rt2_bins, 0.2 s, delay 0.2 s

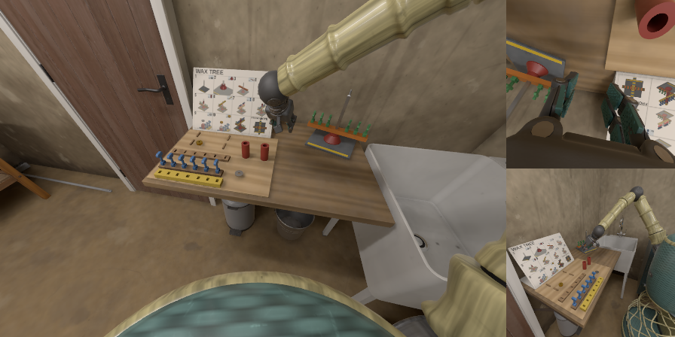R 734 -161 143, 56 -32 -76, 49 87 0, 52. Base. Camera 132 -5 477, 72 -4 -69, -6 -100 0

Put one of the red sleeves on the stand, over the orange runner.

0 112 148 121 129 127 135 136 128 128 128
